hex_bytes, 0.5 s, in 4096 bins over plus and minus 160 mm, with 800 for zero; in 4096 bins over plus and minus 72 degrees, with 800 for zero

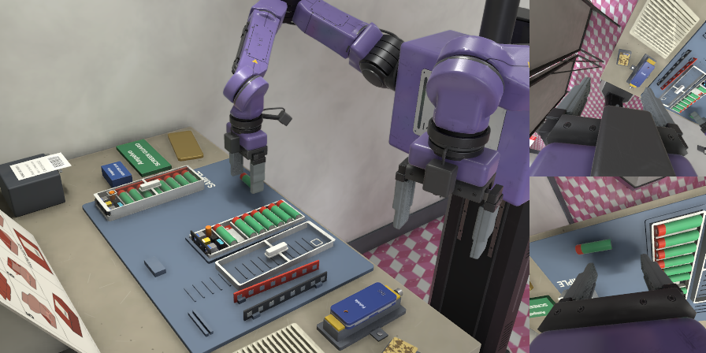R -37 647 1091, -1 100 -1, 52 0 -85, 78. L 228 438 606, 0 100 0, -80 0 60, 94. Base. Camera 1505, 0 51 86, 100 0 0

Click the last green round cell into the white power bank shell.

8CB6E08187FF7FF8102B9800800800800800800000800800800
